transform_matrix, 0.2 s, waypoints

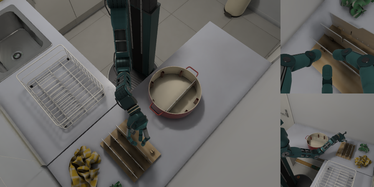R 580 488 155, 51 45 -73, 7 -87 -48, 24, tips 0 -21 153, 17 10 153, -18 10 153. Base. Camera 702 590 1115, -31 -23 -92, -58 82 -1
matrix: 0.857 0.069 0.510 0.580 -0.197 -0.872 0.448 0.488 0.476 -0.485 -0.734 0.155; gripper: 0.024; thumb: 0.000 -0.021 0.153; index: 0.017 0.010 0.153; middle: -0.018 0.010 0.153
base: 0.000 0.000 0.000

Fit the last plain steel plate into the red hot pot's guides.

matrix: 0.856 0.070 0.513 0.578 -0.197 -0.872 0.448 0.488 0.479 -0.484 -0.732 0.157; thumb: 0.000 -0.021 0.152; middle: -0.018 0.011 0.152
base: 0.029 0.000 -0.016
